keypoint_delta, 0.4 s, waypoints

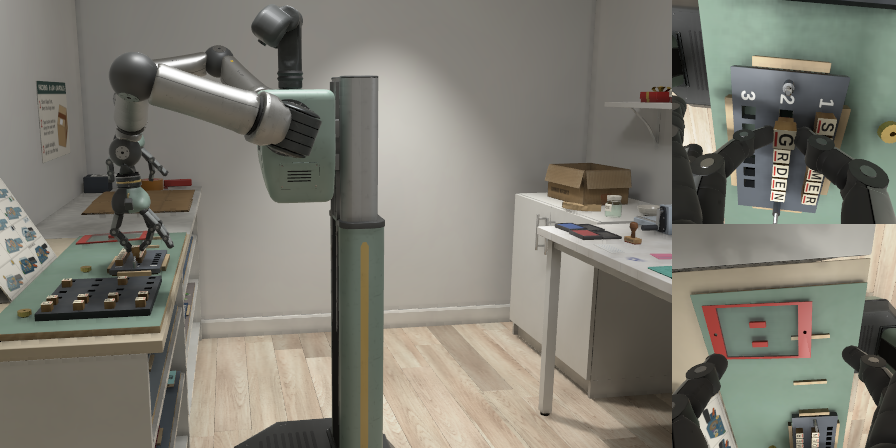R -630 252 2111, 0 100 1, 99 -1 17, 100, tips 0 -59 145, 23 101 130, 0 58 147, -23 102 129. L -500 372 1679, 5 100 -1, -99 5 -16, 13, tips 0 17 144, 23 -85 142, 0 -14 146, -23 -80 144. Base. Camera 454, 0 19 98, 100 0 0

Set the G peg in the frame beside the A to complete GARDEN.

R500500500496500499504500501t500500500i500502499m500500500r500500500 L501512500512499504487501499t500486494i500506503m500522490r500502501 B500500500
